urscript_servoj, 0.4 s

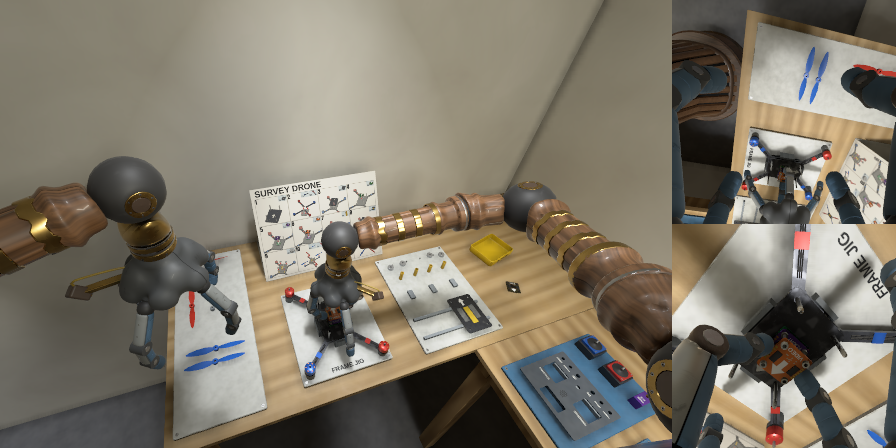R joints 30 76 -105 110 72 -82 -7, 566 -30 72, 0 -1 -100, -1 100 -1, 38, tips 0 -28 179, 121 0 174, 0 29 178, -121 0 174. L joints 70 93 -83 134 97 -93 -58, 495 293 320, 0 0 -100, 54 84 0, 150, tips 0 85 179, 85 0 179, 0 -85 179, -85 0 179. Torso joints 429. Base. Camera 116 170 852, 68 -28 -68, -33 -94 6
servoj([0.5320, 1.3349, -1.8322, 1.9221, 1.2544, -1.4248, -0.1307]) # right
rq_move(206) # right
set_thumb([0.000, -0.028, 0.179]) # right
set_index([0.121, 0.000, 0.174]) # right
set_middle([0.000, 0.029, 0.178]) # right
set_ring([-0.121, 0.000, 0.174]) # right
servoj([1.2142, 1.6293, -1.4480, 2.3323, 1.6941, -1.6216, -1.0178]) # left
rq_move(60) # left
set_thumb([0.000, 0.085, 0.179]) # left
set_index([0.085, 0.000, 0.179]) # left
set_middle([0.000, -0.085, 0.179]) # left
set_ring([-0.085, 0.000, 0.179]) # left
set_torso([0.429])
set_base([0.000, 0.000, 0.0000])

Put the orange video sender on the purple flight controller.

servoj([0.5311, 1.3216, -1.8448, 1.9123, 1.2384, -1.4154, -0.1335]) # right
rq_move(225) # right
set_thumb([0.000, -0.023, 0.177]) # right
set_index([0.122, 0.000, 0.174]) # right
set_middle([0.000, 0.023, 0.175]) # right
set_ring([-0.121, 0.000, 0.175]) # right
rq_move(59) # left
set_base([0.000, 0.000, 0.0003])
